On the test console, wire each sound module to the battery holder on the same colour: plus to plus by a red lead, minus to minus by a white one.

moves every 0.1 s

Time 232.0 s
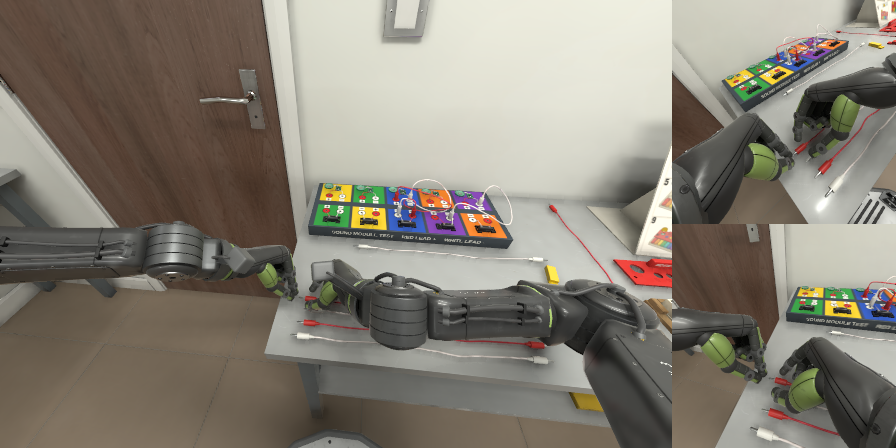C542 R489609314436577506513504599010t515529624i515565626m506544574r490540566l479539560e592586290 L480611317536591481454500411000t515462625i517450625m506457572r490459564l479461558e381546280 E506542

R501500501t500502500i500499500 L503501500
R501504504501501501500t500504499i500497499m500500498r500500498l500500498 L506504502500501500500t500496499
R502508505501502501500t500501500i500499500m500499500r499500500l500500499e501502498 L508507503
R502508504500502500500t500503499i500497499m500500498r500500499l500500499e500501499 L508508503500501500500
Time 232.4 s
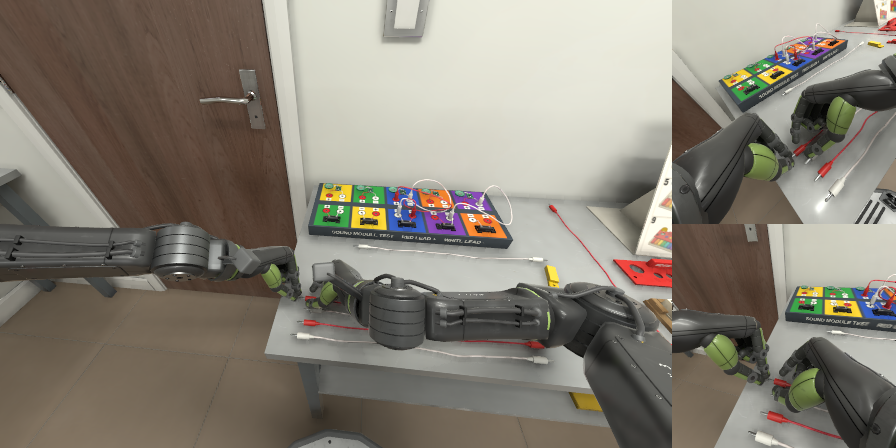C542 R489611316436576507514503599007t515531624i516563625m506544573r490540565l479539559e592586289 L482613318536591481453500412000t515462625i517450625m506457573r490459565l479461559e383546282 E506542

R501506503i500498500m500500497r500501498l500501498 L506507502501501500500
R500506500t500499500i500501500m500500501r500500501l500500501 L503506501t500497499
R500505499t500501500i500499500m500500501r500500499l501500500 L501505499
R501504499i500499500m500500499r500500498l500500499 L501505499
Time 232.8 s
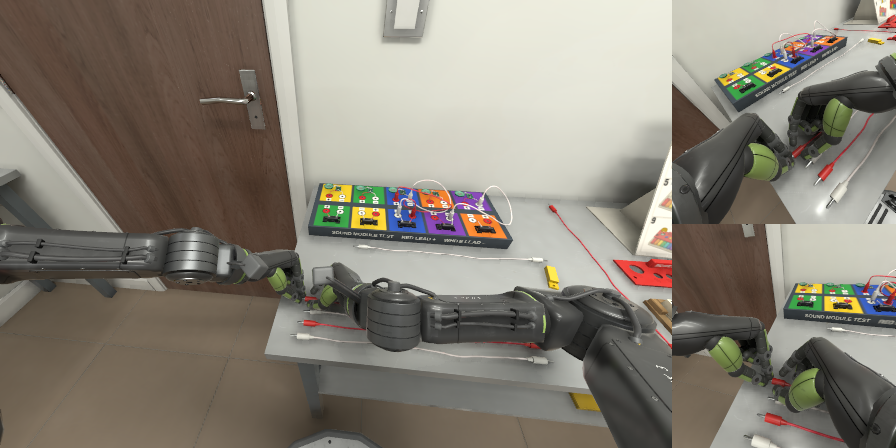C542 R489614317436577507515503599005t515532624i516562625m506543573r490540565l479539559e592588289 L483616319536591481452500412000t515462625i517450625m506457573r490459565l479461559e384548284 E506542

R501503499t500502500m500500497l500500498 L500504499t501493498i501504499m500500499r500500499l500500499
Rt500502500m500500497r500501498l500500498 L500503499t500495499i500499500m500500498
Rt500499500i500501500m500500503r500500503l500500503 Lt500495499i499500500m500500499
Rt500501500i500499500m500500502r500500502l501500501 Lt500494499i500501500
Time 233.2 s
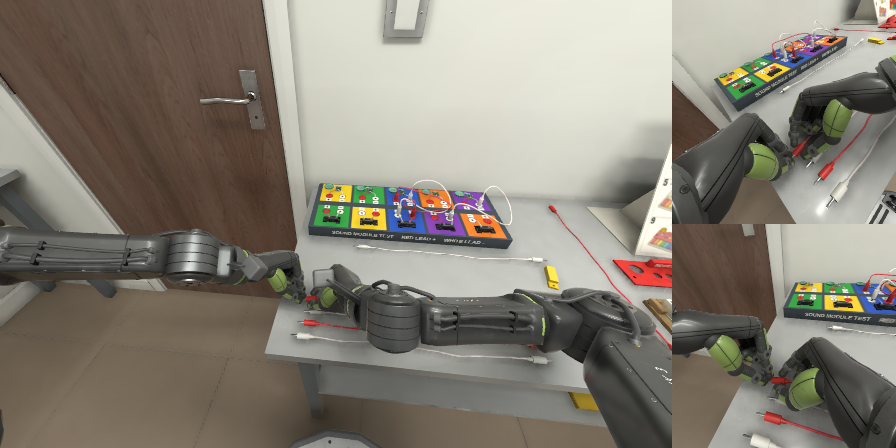C542 R489615317436577508515503599003t515534624i516561625m506543571r490541563l478539557e592588289 L483616319536591481452501412000t515461625i517450625m506457571r490459564l478461558e384548285 E506542

Ri500498500m500500499r500500499
Rl500500498 Lt500493498i501505498m500500499r500500499l501500499
Rt500502500m500500497r500500497l500500498 Lt500493498m500500498r500500498l501499498
Ri500498500l500501498 Lm500500497
